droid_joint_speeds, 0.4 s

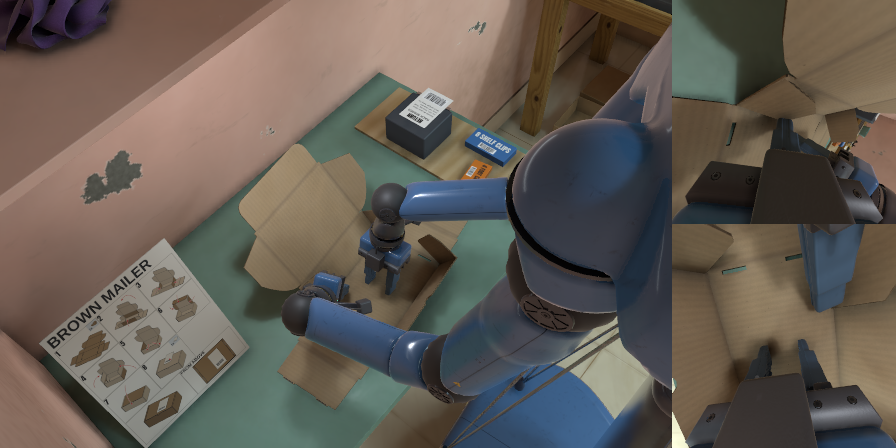R joints -27 13 66 13 -73 -68, 452 24 18, -1 24 -97, 100 3 0, 40. L joints 3 9 64 44 -69 -2, 506 90 33, 19 -64 -74, 20 -72 67, 0. Torso joints 814. Base. Camera 23 555 1195, 41 -41 -81, -80 -60 -10

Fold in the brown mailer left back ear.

[0.00, 0.00, 0.00, 0.00, 0.00, 0.00, 0.57, 0.00, 0.02, -0.04, 0.01, 0.01, -0.02, 1.00, 0.000, 0.000, 0.000, 0.000]
